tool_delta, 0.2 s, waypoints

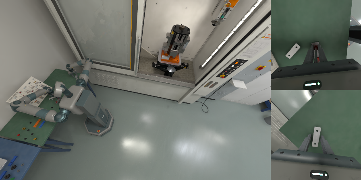R -1004 1446 1135, 0 100 0, -85 0 -53, 44. L -1125 1430 693, 0 100 0, 98 0 -19, 19. Base. Camera 1460, 5 85 52, 100 -5 0

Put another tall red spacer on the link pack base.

R500500502500500500500 L500500502499500502492 B500500500
